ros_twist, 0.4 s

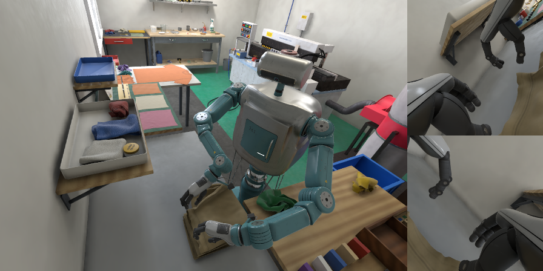R 613 42 125, 27 -4 -96, 95 -14 27, 35, tips 15 22 124, 21 72 125, 4 72 125. L 659 182 125, 22 -30 -93, -56 74 -37, 35, tips 15 -22 124, 21 -72 125, 4 -72 126. Base. Camera 933 413 860, -55 -58 -59, -76 65 7

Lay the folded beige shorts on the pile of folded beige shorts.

right_twist: {linear: {x: 0.000, y: -0.002, z: 0.011}, angular: {x: 0.00, y: 0.00, z: 0.00}}
right_gripper: {position: 0.036}
right_thumb: {thumb_x: 0.000, thumb_y: 0.000, thumb_z: 0.000}
right_index: {index_x: 0.000, index_y: 0.000, index_z: 0.000}
right_middle: {middle_x: 0.000, middle_y: 0.000, middle_z: 0.000}
left_twist: {linear: {x: 0.000, y: 0.003, z: 0.010}, angular: {x: 0.00, y: 0.00, z: 0.00}}
left_gripper: {position: 0.035}
left_thumb: {thumb_x: 0.000, thumb_y: 0.000, thumb_z: 0.000}
left_index: {index_x: 0.000, index_y: 0.000, index_z: 0.000}
left_middle: {middle_x: 0.000, middle_y: 0.000, middle_z: 0.000}
cmd_vel: {linear: {x: 0.000, y: 0.000}, angular: {z: 0.000}}
